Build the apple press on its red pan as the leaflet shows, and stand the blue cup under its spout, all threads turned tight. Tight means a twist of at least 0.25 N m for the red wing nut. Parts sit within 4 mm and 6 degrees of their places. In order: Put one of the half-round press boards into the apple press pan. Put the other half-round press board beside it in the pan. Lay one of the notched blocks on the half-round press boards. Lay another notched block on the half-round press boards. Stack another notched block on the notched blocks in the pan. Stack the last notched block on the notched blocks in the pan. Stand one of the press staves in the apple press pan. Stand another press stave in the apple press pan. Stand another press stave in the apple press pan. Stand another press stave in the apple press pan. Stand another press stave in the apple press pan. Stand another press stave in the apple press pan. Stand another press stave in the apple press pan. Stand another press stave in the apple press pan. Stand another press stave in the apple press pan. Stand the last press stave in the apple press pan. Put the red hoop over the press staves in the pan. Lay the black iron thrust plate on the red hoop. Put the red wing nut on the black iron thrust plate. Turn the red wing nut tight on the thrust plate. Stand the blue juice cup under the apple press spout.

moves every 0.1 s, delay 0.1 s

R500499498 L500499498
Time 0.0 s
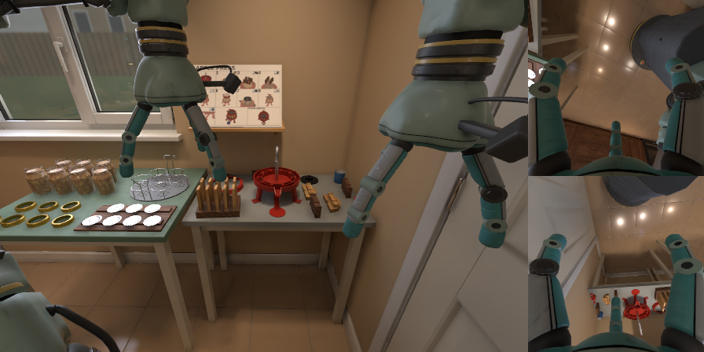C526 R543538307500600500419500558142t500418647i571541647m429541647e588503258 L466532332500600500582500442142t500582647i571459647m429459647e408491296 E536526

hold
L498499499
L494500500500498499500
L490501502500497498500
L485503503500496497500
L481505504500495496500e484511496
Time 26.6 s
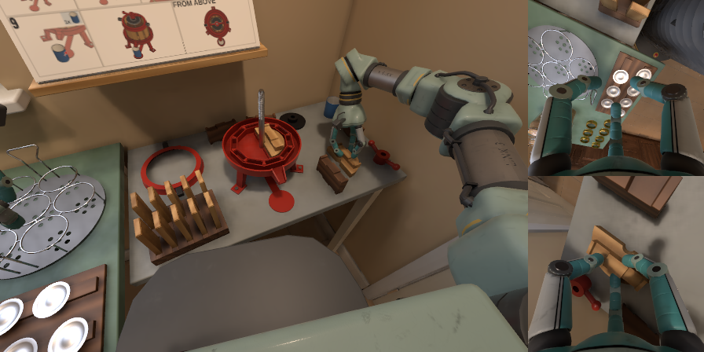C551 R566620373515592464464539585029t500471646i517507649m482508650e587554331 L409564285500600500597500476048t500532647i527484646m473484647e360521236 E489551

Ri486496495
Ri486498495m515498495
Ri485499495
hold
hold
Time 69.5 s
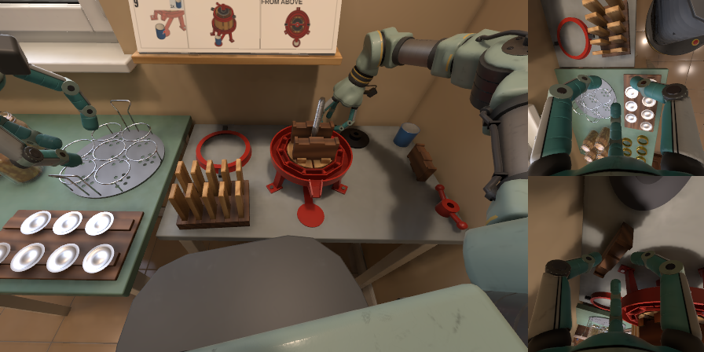C551 R554611398473596509478503402049t500468647i528516647m472516646e592538327 L433549305520595526544515411048t500532646i528484647m472484647e366522258 E489551

hold
hold
R499507499500501500500
R498516500500501499500
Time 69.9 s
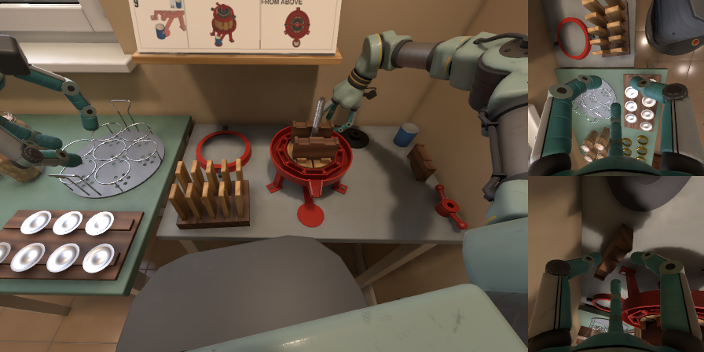C551 R554611398473596509478503402049t500468647i528516647m472516646e592538328 L433549305520595526544515411048t500532646i528484647m472484647e366522258 E489551

R498522499
R499521499
R500514499
hold
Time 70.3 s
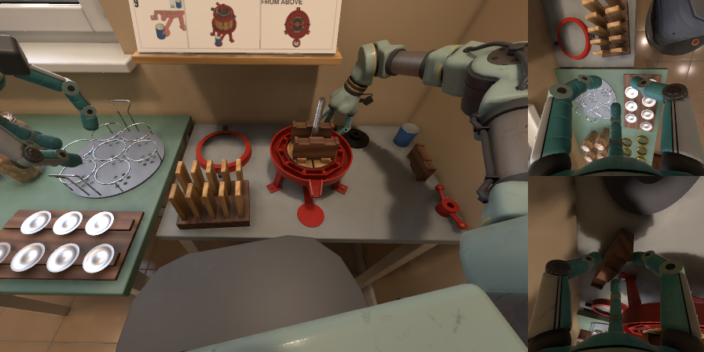C551 R553618398474596509478503403049t500468647i528516647m472516646e591542329 L433549305520595526544515411048t500532646i528484647m472484647e366522258 E489551

hold
hold
Rt500505500i496497500m503499500
Rt500513500i489494500m510495500
Rt500513500i489494500
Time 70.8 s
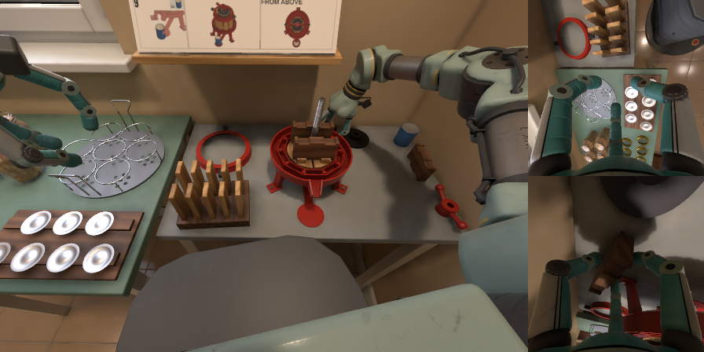C551 R553619398474596509478503403045t500470647i526515647m473515646e591542329 L433549305520595526544515411048t500532646i528484647m472484647e366522258 E489551

Rt500506500i493496500m510494500
Rt500507497i493494496m506496497
Rt500520489i479485486m520487487
R500496498t500530482i469479475m529480477
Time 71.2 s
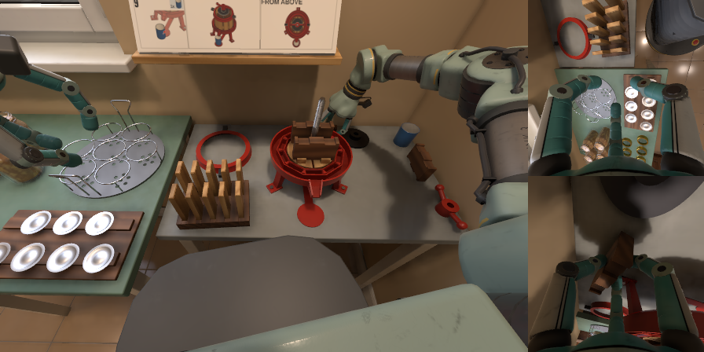C551 R553619398474596509478503403028t500477648i518512646m482513646e591542329 L433549305520595526544515411048t500532646i528484647m472484647e366522258 E489551

R500484496500503501500t500532480i471478476m527479478
R500468492500507501500t500532480i476479477m522480479
R500449485501515501500t500533479i480479480m520480481
R501435478500521500500t500532480
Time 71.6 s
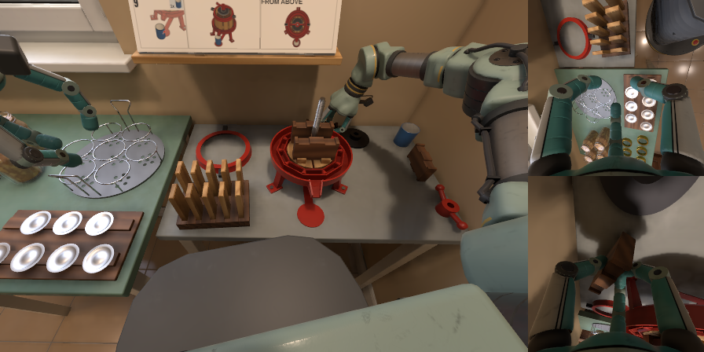C551 R553614397474596510473503404016t500478646i505512641m493512640e594537326 L433549305520595526544515411048t500532646i528484647m472484647e366522258 E489551

R504428471500526500500i481478480e527458473
R507427466500529500500e528461469
R509429461500531500500
R509431456500532500500e526468466
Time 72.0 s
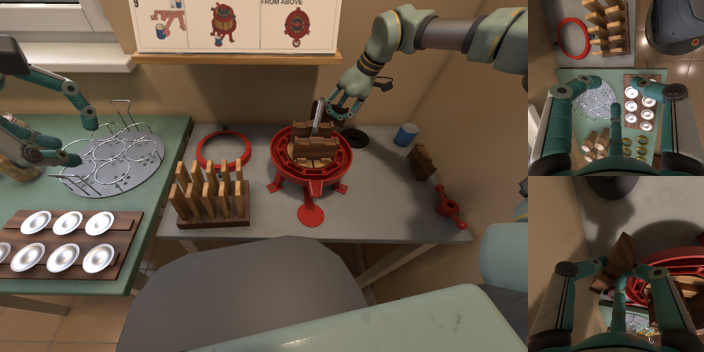C551 R555591389478596518446504416016t500478646i505512641m494512640e605523316 L433549305520595526544515411048t500532646i528484647m472484647e366522258 E489551

R508433452499533500500e524473466
R506436449499534500500
R502438446499535500500
R496441444499535500500i482477481m519479481
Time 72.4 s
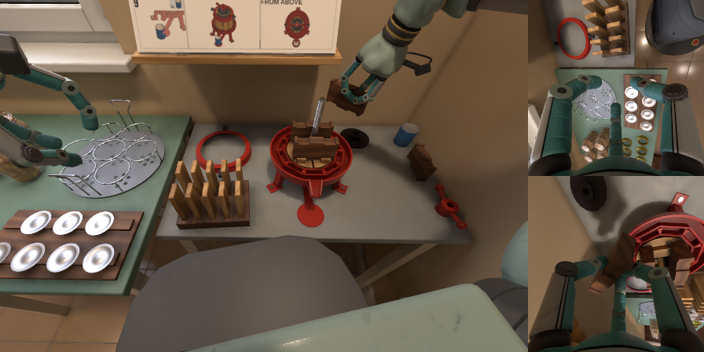C551 R558570373486596525419504442016t500478646i505512641m494512640e613514304 L433549306520595526544515411048t500532646i528484647m472484647e366522259 E489551

R486444442500535500500
R475449443500533500500
R460458447499529500500
R447468454499524500500e461459503
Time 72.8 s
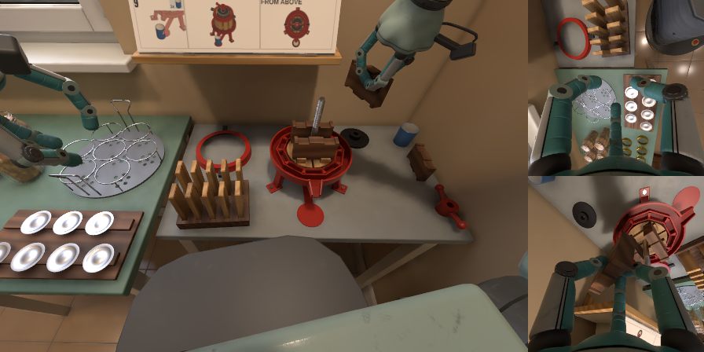C551 R553552355497596529403503478016t500478646i505512641m494512640e611503297 L433549306519595526544515411048t500532646i528484647m472484647e366522259 E489551

R435483465499516500500
R428497476499509500500i482476481m519478481
R429517491499502500500
R437534503499497500500
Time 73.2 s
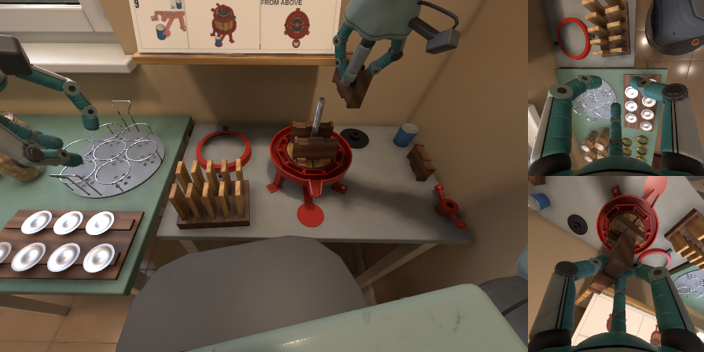C551 R533547344503596529400504496016t500478646i505512641m493512641e594493303 L433549306520595526544515411048t500532646i528484647m472484647e366522259 E489551

R457551516500497501500
R478560523500500501500
R500558524500505501500
R512549521500508501500i484476481m518478481e501526519
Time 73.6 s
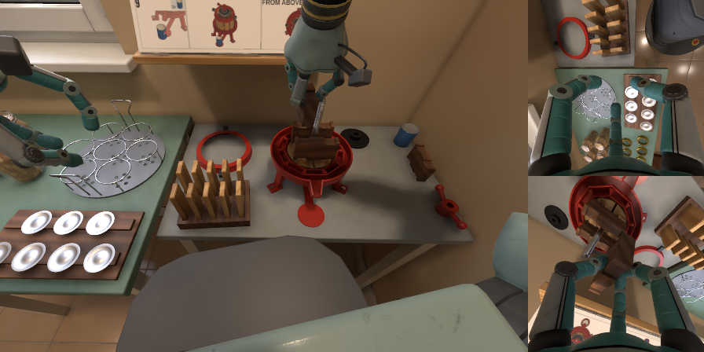C551 R519563349503596528400504495016t500478646i505512641m493512641e585500315 L433549306520595526544515411048t500532646i528484647m472484647e366522259 E489551

R514530513500507501500
hold
hold
hold
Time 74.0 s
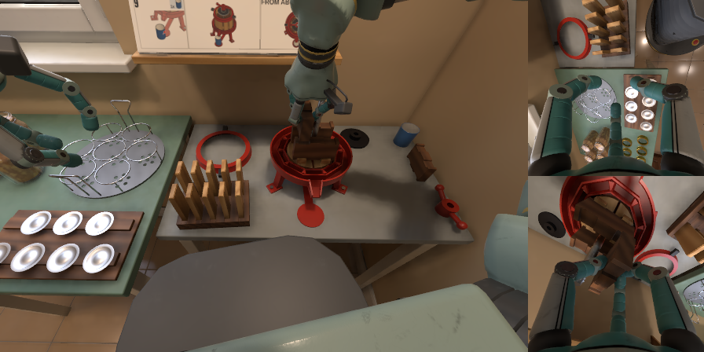C551 R522573353504596528400503502016t500478646i505512641m493512641e586504317 L433549305520595526544515411048t500532646i528484647m472484647e366522258 E489551

R500499499
hold
R501502500501500499500
R502505500503499497500
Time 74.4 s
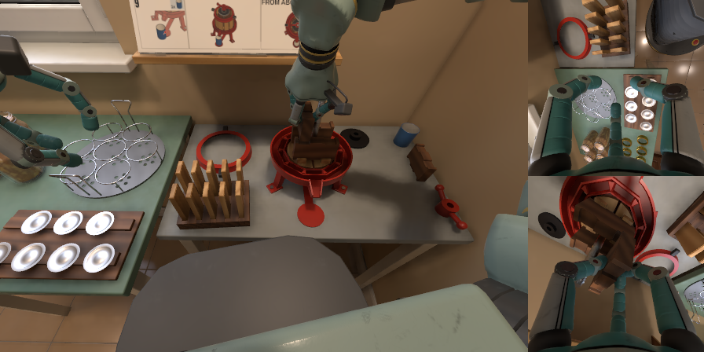C551 R522574353504596528400503502016t500478646i505512641m493512641e586504317 L433549306520595526544515411048t500532646i528484647m472484647e366522259 E489551

R502508500504498496500i485475482
R502507500
R501506499
R501507499
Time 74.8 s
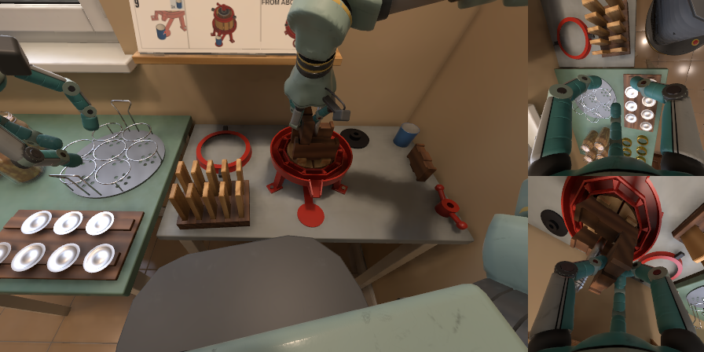C551 R523576354507595531400507501016t500478646i505511641m494511641e585504318 L433549306520595526544515411048t500532646i528484647m472484647e366522259 E489551

R501508499t500533479m517477482
R501509499
R500507499
hold
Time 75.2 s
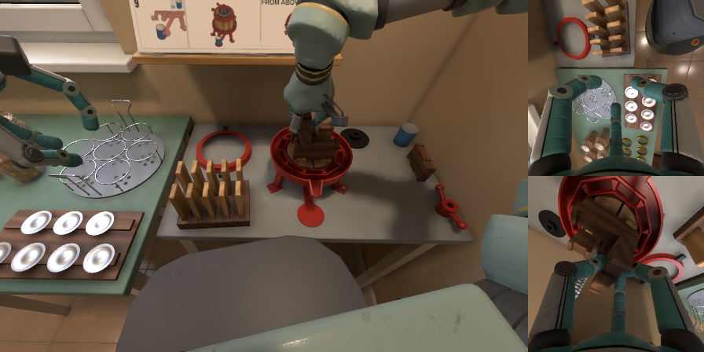C551 R522580354507595531400507501016t500478646i505511641m494511641e585506319 L433549306520595526544515411048t500532646i528484647m472484647e366522259 E489551

hold
R501500499
Ri486475483
hold
Rt500527486i486482487m515485487
Rt500510496i496494496m505494496
Rt500499500i501500500m499500500
Rt500498500i502501500m498501500
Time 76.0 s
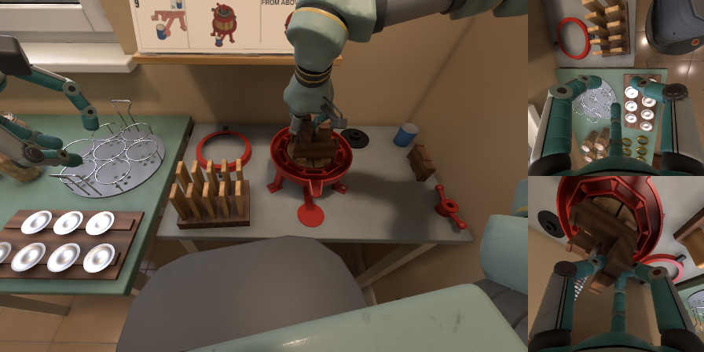C551 R522580354507595531400507501017t500476647i505512641m493511641e585506319 L433549306520595526544515411048t500532646i528484647m472484647e366522259 E489551

Rt500497500i503501500m497501500
Rt500497499i503502500m497502500
Rt500491500i516506504m485505504
Rt500493500i518504505m484504505
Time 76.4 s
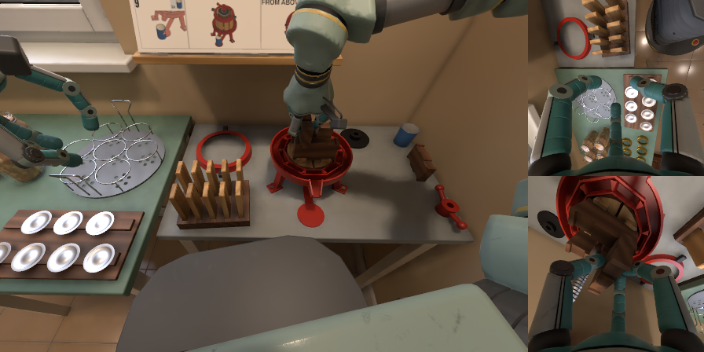C551 R522580354507595531400507501027t500471646i511514642m488514642e585506319 L433549306520595526544515411048t500532646i528484647m472484647e366522259 E489551

Rt500496500i516502504m486503504
Ri509500502m492501502
R500497499m495500501
R498488496i503500501
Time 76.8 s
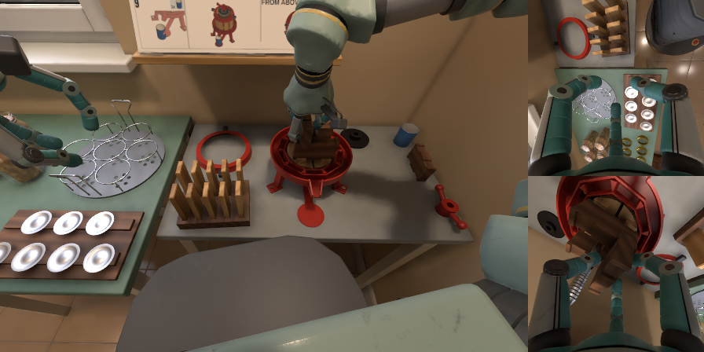C551 R522580354507595531400507501047t500467646i526516646m474516646e585506319 L433549306520595526544515411048t500532646i528484647m472484647e366522259 E489551

R496477491500499500500
R497465482498495499500
R504460475495488498500
R524464476491479497500
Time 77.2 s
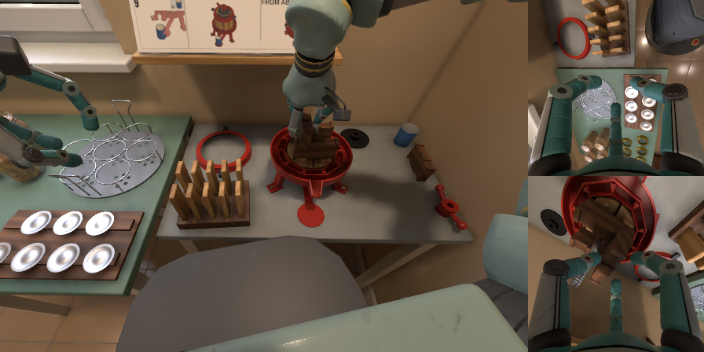C551 R522571349506595530400508496049t500467646i528516647m472516646e585501315 L433549306520595526544515411048t500532646i528484647m472484647e366522258 E489551

R545472483488471496500
R562484495487467496500
R568493506488465496500
R567502516490465496500
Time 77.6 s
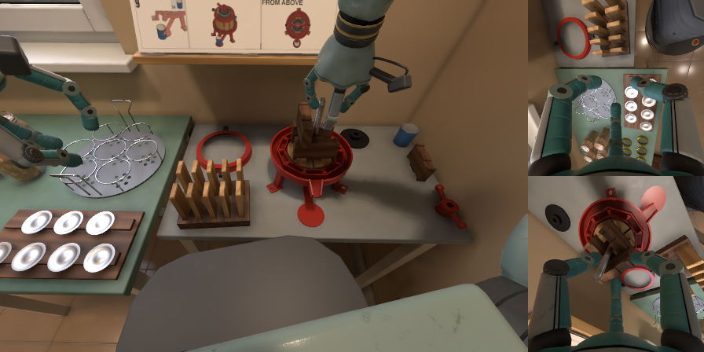C551 R538564346502598518408509461049t500467646i528516647m472516646e601502307 L433549306520594526544515411048t500532646i528484647m472484647e366522259 E489551

R564507525492464496500
R560514532493463496500
R556520538494461496500e515525503
R551528543495459496500e508531513
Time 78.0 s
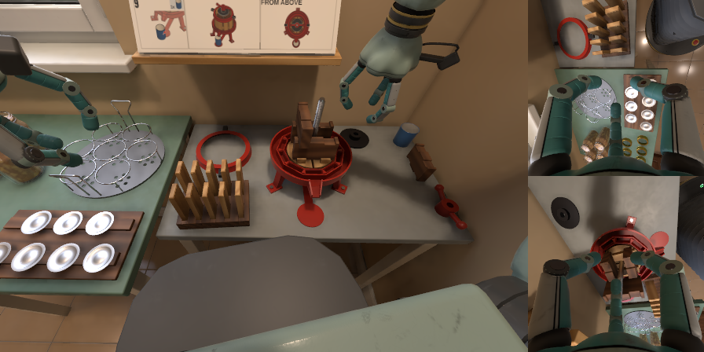C551 R558568356500600509433507426049t500467646i528516647m472516646e611510303 L433549306520595526544515411048t500532646i528484647m472484647e366522259 E489551

R546536548495458497500
R539545550496457497500
R533550550496458498500
R526549542497462499500e485532528
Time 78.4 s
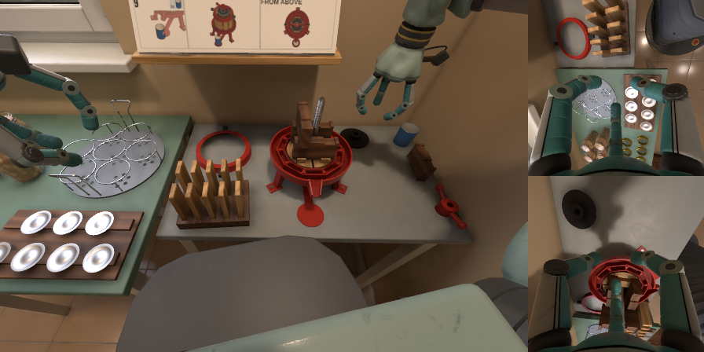C551 R572582372500600503475502403049t500467646i528516647m472516646e609519310 L433549306519595526544515411048t500532646i528484647m472484647e366522259 E489551

R520543532498469499500
R512528518499480500500
hold
R501502501
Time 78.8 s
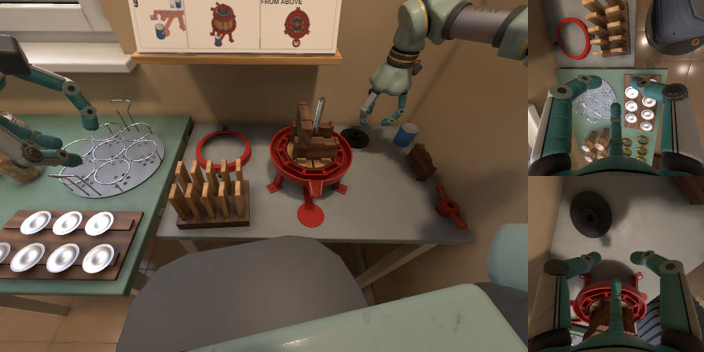C551 R578594380500600500503500400049t500467646i528516647m472516646e606527316 L433549305519595526544515411048t500532646i528484647m472484647e366522258 E489551

hold
hold
hold
B499504497
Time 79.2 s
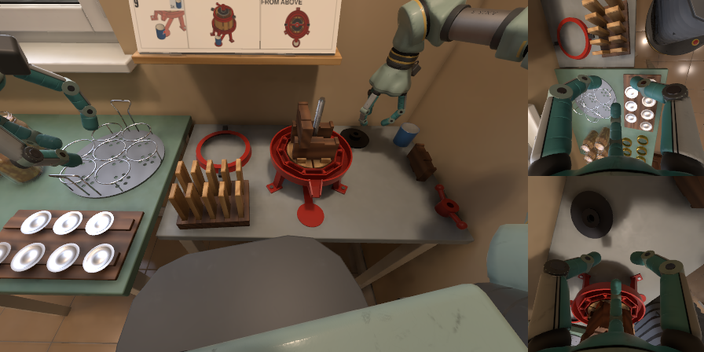C551 R578594381500600500503500400049t500467646i528516647m472516646e606527316 L433549306520595526544515411048t500532646i528484647m472484647e366522258 E489551

B497516486
B495532470
B494546456
B493554449
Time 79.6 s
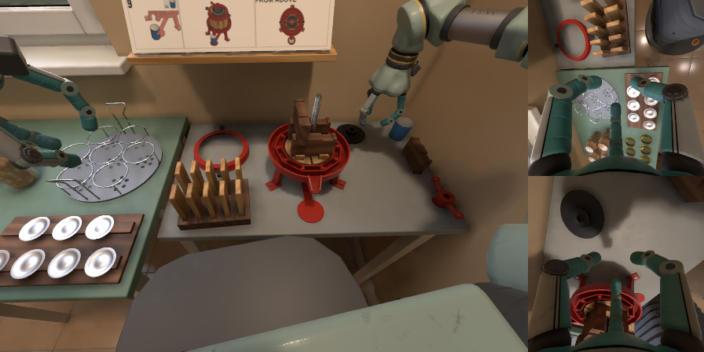C552 R577594380499600500503500400049t500467646i528516647m472516646e604527315 L432549305519595526544516411048t500532646i528484647m472484647e363522257 E489551

B493555449
B494547456
B496532469
B498515485
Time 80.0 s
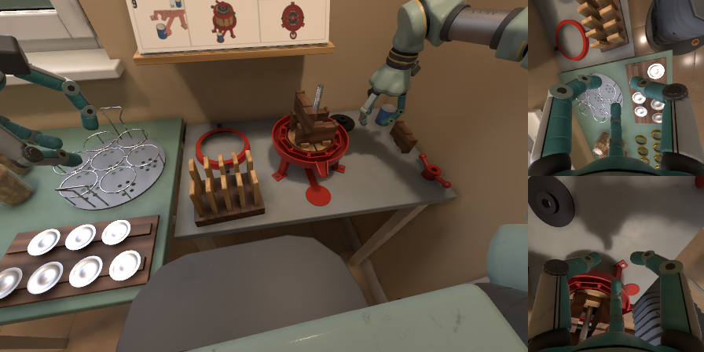C551 R579593381500600500503500400049t500467646i528516647m472516646e609527318 L433549306520594526544515411048t500532646i528484647m472484647e369522259 E489551

hold
hold
hold
hold
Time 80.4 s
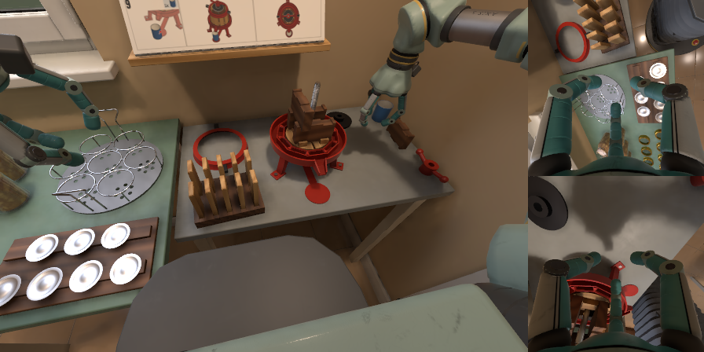C551 R578594380499600500503500400049t500467646i528516647m472516646e605527315 L433549306519595526544515411048t500532646i528484647m472484647e365522258 E489551

hold
hold
hold
hold
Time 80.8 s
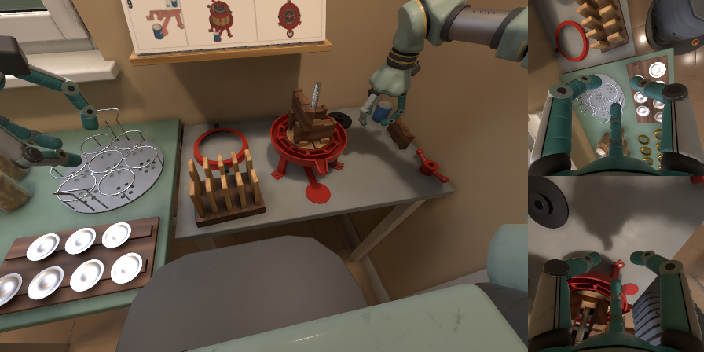C551 R578594381500600500503500400049t500467646i528516647m472516646e607527316 L433549306520595526544515411048t500532646i528484647m472484647e366522259 E489551

hold
hold
hold
R511495501503490497500
R523493503506479494500
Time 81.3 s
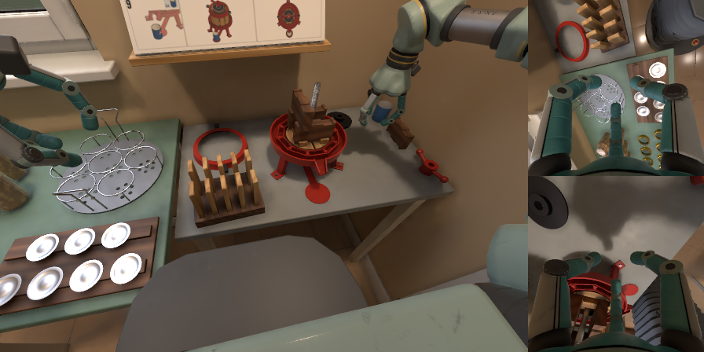C551 R578594381500600500503500400049t500467646i528516647m472516646e607527316 L433549306520595526544515411048t500532646i528484647m472484647e366522258 E489551

R532494504509469491500
R533499504509464488500e517506487
R531504503509462487500
R530508504508460486500
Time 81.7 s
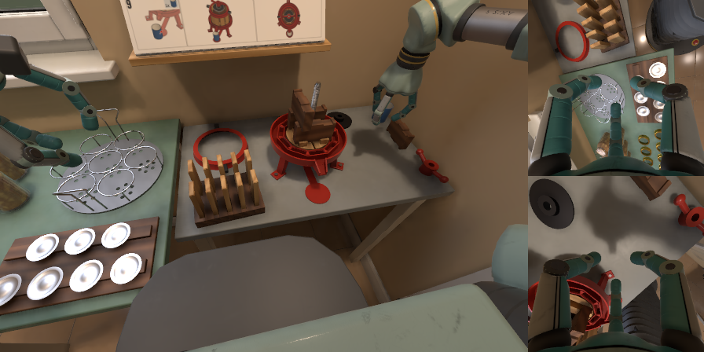C551 R589593383510599512542507410049t500467646i528516647m472516646e612528311 L433549306519595526544515411048t500532646i528484647m472484647e366522259 E489551

R531511504507459487500e519516487
R532513505505459488500e519519486
R534514505505459490500e519519486
R536514507505459491500
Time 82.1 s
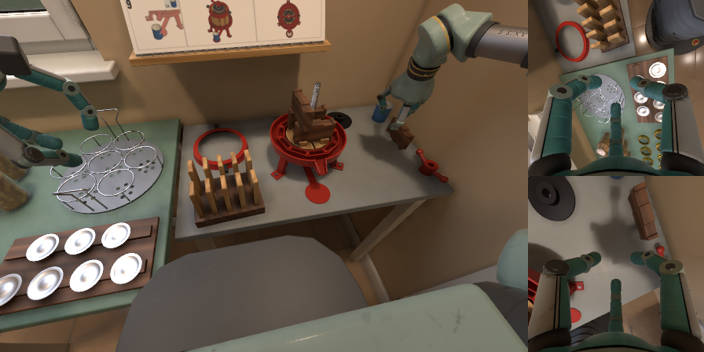C551 R600598385514596525579504439049t500467646i528516647m472516646e619533306 L433549306520595526544515411048t500532646i528484647m472484647e366522259 E489551

R537514509505458493500
R538515512505458495500
R538516515506461498500
R537517516506465500500
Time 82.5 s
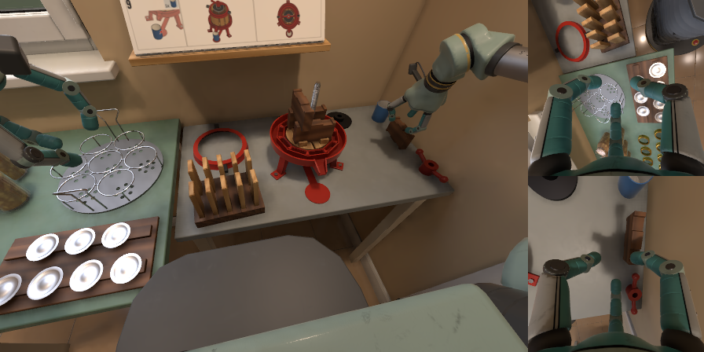C551 R611602389507594534597500478049t500467646i528516647m472516646e625539301 L433549306519595526544515411048t500532646i528484647m472484647e366522259 E489551

R532521514506474502500
R525523511505482502500
R515518506
hold
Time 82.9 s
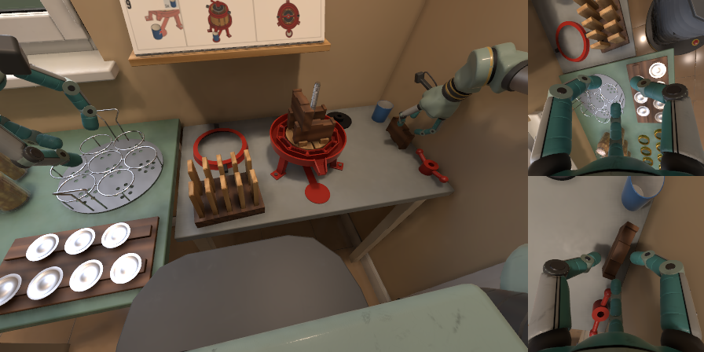C551 R621610394495592540600503507049t500467646i528516647m472516646e625545301 L433549306519595526544515411048t500532646i528484647m472484647e365522259 E489551

R501501499501499500500
hold
R499498498
hold
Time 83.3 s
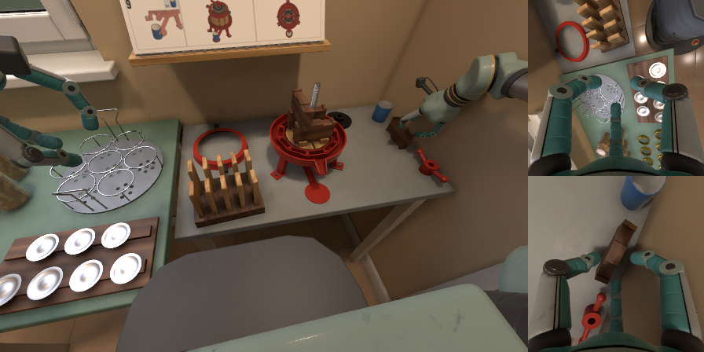C551 R622612394494591541600503509049t500467646i528516647m472516646e625545301 L433549306519595526544515411048t500532646i528484647m472484647e366522259 E489551

hold
hold
R498498498
hold
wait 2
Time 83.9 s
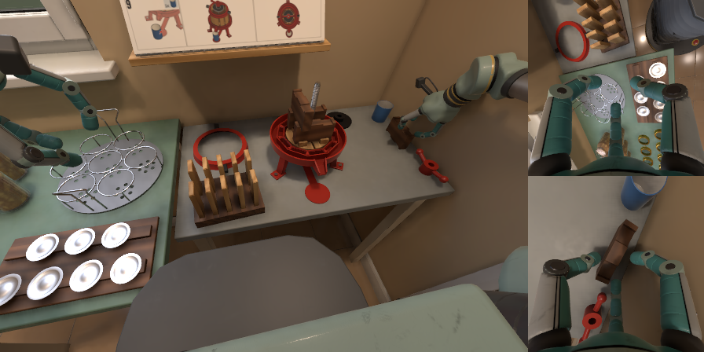C551 R621612394494591541600503509049t500467646i528516647m472516646e625545300 L433549306519595526544515411048t500532646i528484647m472484647e366522259 E489551

R499507499499499500500
R499516500
R499522500
R499521500
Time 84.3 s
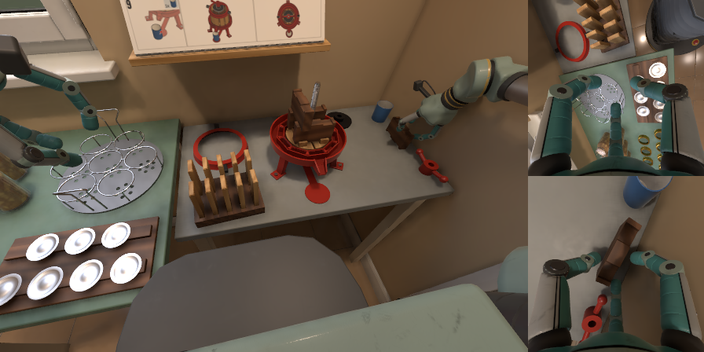C551 R621617394493592540599503510049t500467646i528516647m472516646e625547302 L433549306519595526544515411048t500532646i528484647m472484647e366522259 E489551

R499514499
hold
hold
hold
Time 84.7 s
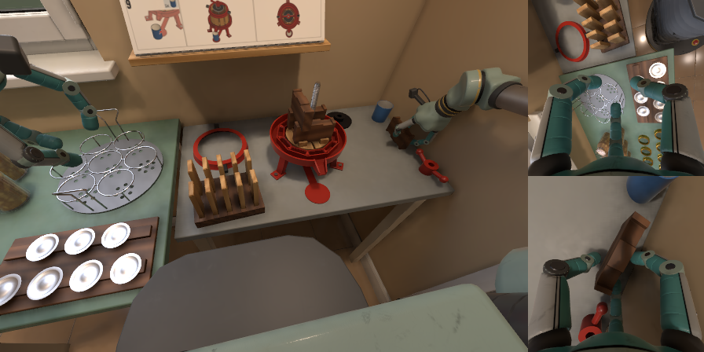C551 R621620395493592540599503510049t500467646i528516647m472516646e624548302 L433549306519595526544515411048t500532646i528484647m472484647e366522259 E489551

Rt500503501i496498500m503498501
Rt500511501i489494500m510494501
Rt500512500i489494500m510494500
Ri493496499
Rt500510496i488493494m512493494
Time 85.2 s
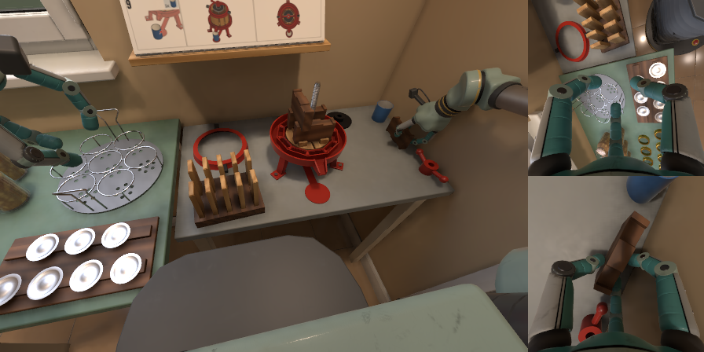C551 R621620394493592540599503510032t500476647i520512647m480512647e624548302 L433549306519595526544515411048t500532646i528484647m472484647e365522259 E489551

Rt500522489i475484483m526484483
Rt500532480i465478471m535478471
Rt500532480
R498496498t500534479i477479478m523479478
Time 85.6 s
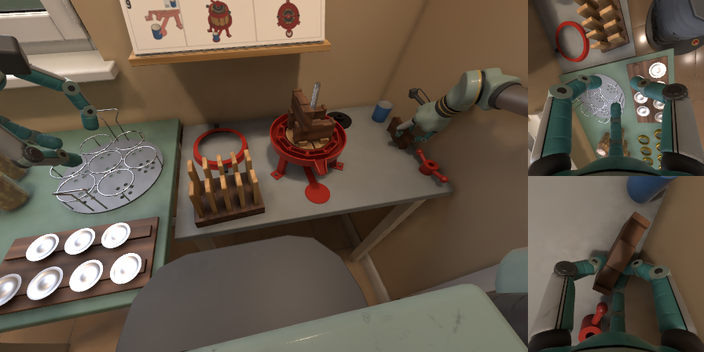C551 R621620394493592540599503510016t500477646i505511641m494511641e624548302 L433549306519595526544515411048t500532646i528484647m472484647e365522259 E489551

R491488498501500500500
R481477497i477478478m523478478
R463466495501499500500
R447459491500498500500
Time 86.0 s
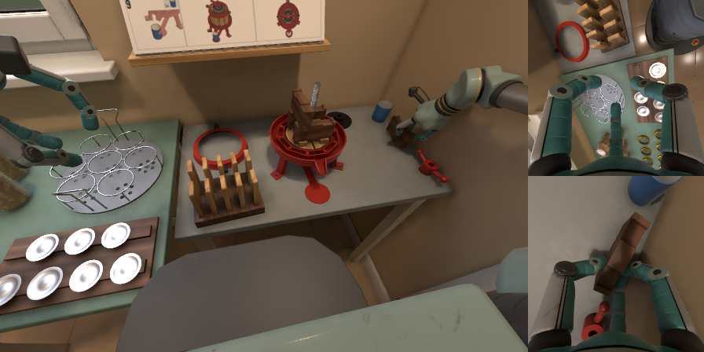C551 R618616394493591540599503510015t500478646i505511641m494511641e625546301 L433549306519595526544515411048t500532646i528484647m472484647e365522258 E489551

R436456487500496500500t500532481i478479478m523479478e498477499
R432454483500496500500t500531482i478479479m522480479
R432453481500496500500i479480480m521480480
R432453479500496501500
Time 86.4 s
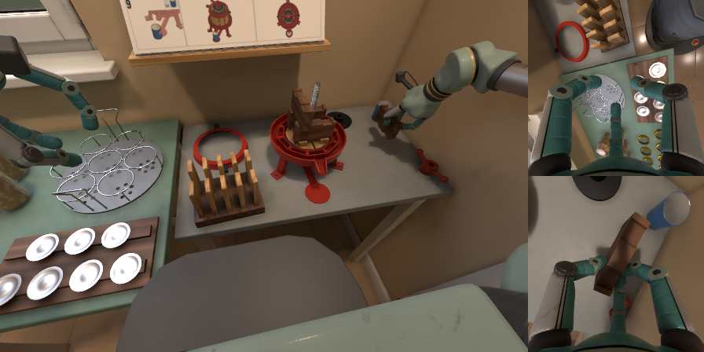C551 R595600389492591540599503514015t500477646i505511641m494511642e625538300 L433549306519595526544515411048t500532646i528484647m472484647e366522259 E489551

R433452477500496500500t500530483i480480481m521480481
R434452475500496500500
R435451474500497500500m520480481
R435453473e480468512
